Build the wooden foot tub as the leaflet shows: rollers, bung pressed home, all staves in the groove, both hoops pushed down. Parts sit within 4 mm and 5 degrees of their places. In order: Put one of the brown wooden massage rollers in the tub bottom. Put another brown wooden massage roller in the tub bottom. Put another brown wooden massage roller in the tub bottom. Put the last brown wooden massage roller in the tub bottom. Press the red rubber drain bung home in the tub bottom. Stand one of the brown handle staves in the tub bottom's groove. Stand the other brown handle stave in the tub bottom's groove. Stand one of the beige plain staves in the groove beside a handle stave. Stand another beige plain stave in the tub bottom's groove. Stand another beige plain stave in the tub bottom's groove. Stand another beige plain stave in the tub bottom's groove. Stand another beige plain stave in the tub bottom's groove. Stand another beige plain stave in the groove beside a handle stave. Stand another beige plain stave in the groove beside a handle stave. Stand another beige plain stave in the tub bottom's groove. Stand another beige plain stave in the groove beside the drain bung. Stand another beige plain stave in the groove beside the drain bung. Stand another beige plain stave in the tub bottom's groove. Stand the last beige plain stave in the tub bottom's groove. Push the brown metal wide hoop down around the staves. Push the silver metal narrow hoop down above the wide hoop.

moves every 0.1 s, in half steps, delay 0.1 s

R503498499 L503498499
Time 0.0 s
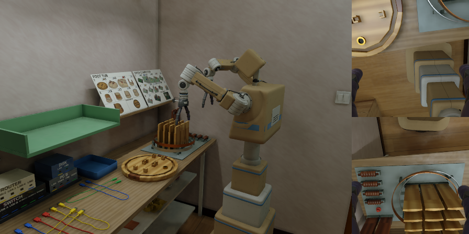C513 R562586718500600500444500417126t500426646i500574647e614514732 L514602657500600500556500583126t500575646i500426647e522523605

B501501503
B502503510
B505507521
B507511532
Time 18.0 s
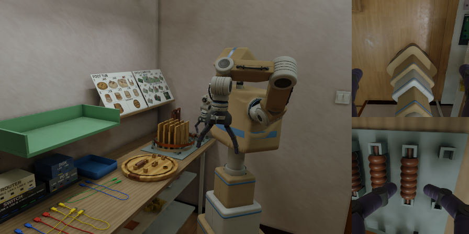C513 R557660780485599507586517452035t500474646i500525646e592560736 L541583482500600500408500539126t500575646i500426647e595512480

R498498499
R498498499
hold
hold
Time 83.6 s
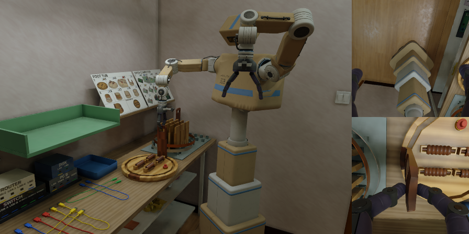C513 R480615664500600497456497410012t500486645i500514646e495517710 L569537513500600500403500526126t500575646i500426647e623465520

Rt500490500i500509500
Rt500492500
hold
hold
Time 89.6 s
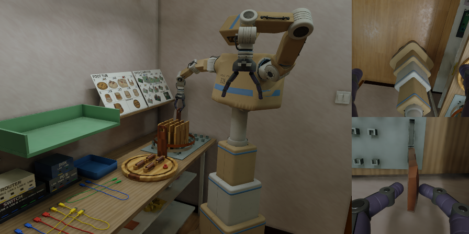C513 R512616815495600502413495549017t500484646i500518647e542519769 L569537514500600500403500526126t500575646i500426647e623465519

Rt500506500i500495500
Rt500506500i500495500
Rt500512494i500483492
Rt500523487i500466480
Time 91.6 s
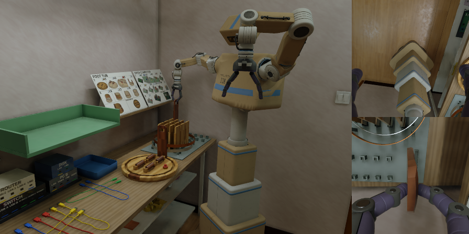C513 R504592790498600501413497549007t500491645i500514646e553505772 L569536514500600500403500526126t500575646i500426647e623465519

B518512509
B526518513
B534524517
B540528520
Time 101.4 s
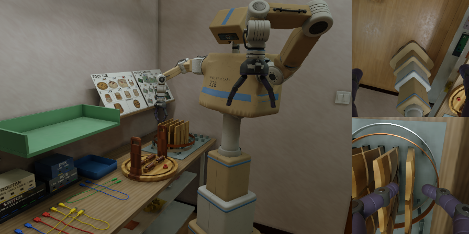C513 R475618723500600500413500549030t500476646i500523646e519517724 L565537468500600500401500512126t500575646i500426647e617465481

R503508502t500510497i500485495
R503520502t500504500i500494499e492514497
R502530501t500510497i500485495
R503532499t500496502i500507503
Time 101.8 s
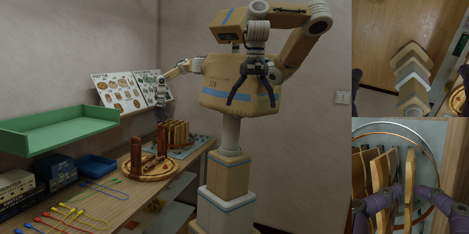C513 R475621723500600500413500549014t500483644i500514644e518518724 L565537468500600500401500512126t500575646i500426647e617465481

R503528499
R503518499t500493503i500512504
Rt500497501i500505501
Rt500499500
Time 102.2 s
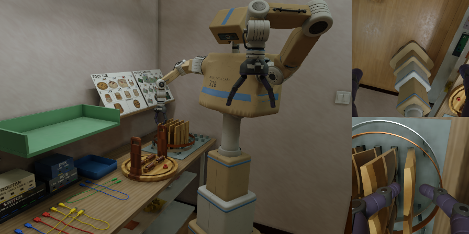C513 R475627723500600500413500549026t500478646i500521647e515520723 L565537468500600500401500512126t500575646i500426647e617465481

hold
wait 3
R504496498
hold
hold
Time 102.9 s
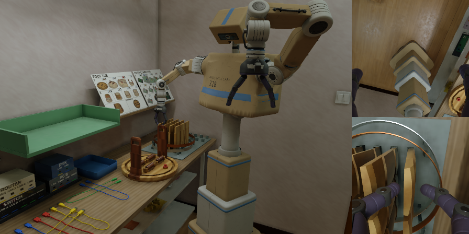C513 R475627723500600500413500549026t500478646i500521647e516520723 L565537468500600500401500512126t500575646i500426647e617465481

hold
Rt500505500i500495500
hold
Rt500505500i500495500
Rt500505500i500495500
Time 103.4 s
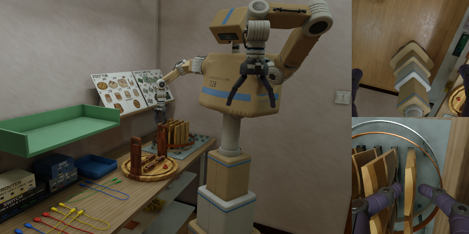C513 R475627723500600500413500549017t500483646i500517647e516520723 L565537468500600500401500512126t500575646i500426647e617465481

Rt500505500i500495500
Rt500505500i500495500
Rt500505498i500492497
Rt500517491i500474486
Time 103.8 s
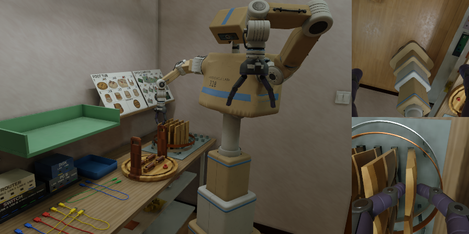C513 R475627723500600500413500549010t500487647i500514647e516520723 L565537468500600500401500512126t500575646i500426647e617465481

R503498499t500528483i500460473
Rt500531480i500457468
R502478497i500457469
R503444495
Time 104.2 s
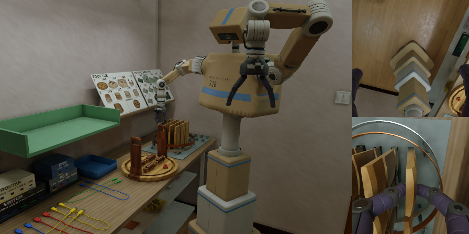C513 R475626723500600500413500549007t500489645i500513646e516520723 L565537468500600500401500512126t500575646i500426647e617465481

R503410485t500529482
R501390469
R494400451501492498500e503462502
R484432433501480498500e475462494
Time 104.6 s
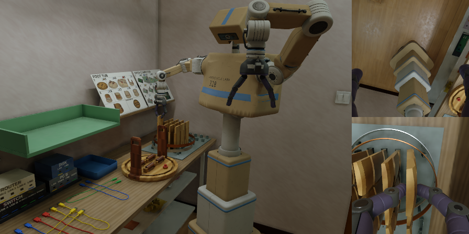C513 R474606717499600501412499547007t500489645i500513646e522514725 L565536468500600500401500512126t500575646i500426647e617465481

R471474412501464498500e443474482
R460510396498448499500e424496475
R456528387498442499500
R456532384499440502500
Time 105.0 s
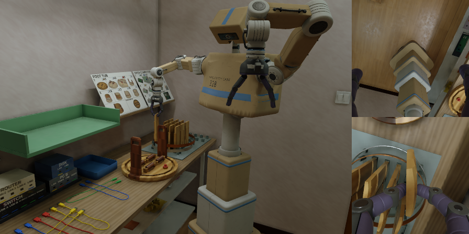C513 R467606700500600500402499522007t500489645i500513646e512511722 L565537468500600500401500512126t500575646i500426647e617465481

R455526378499444502500
R456516379499450502500
R455508374499454502500
R455500378499460502500
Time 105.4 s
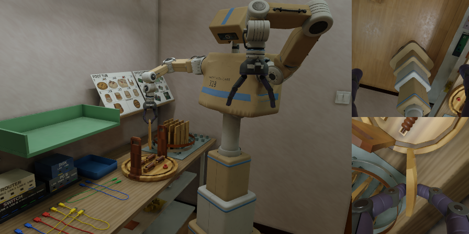C513 R456611672499600500402499479007t500489645i500513646e489517707 L565537468500600500401500512126t500575646i500426647e617465481

R454494375499464502500e421514409
R457488378499470502500
R454482375501472503500
R457480375501474503500
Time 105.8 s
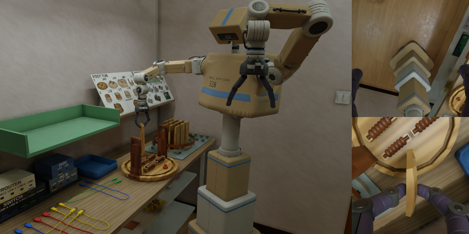C513 R447610649499600499409499459007t500489645i500513646e477519693 L565537468500600500401500512126t500575646i500426647e618465481

R457478378499476502500e456490384
R459480379499478502500e464478375
R461494390499480502500e476482375
R471518412499486502500e487502390
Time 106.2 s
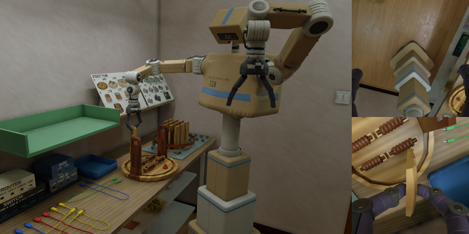C513 R436608621499600499418498442007t500489645i500513646e466517662 L565537468500600500401500512126t500575646i500426647e618465481

R481538433499492502500
R488552452
R492546471
R498524489
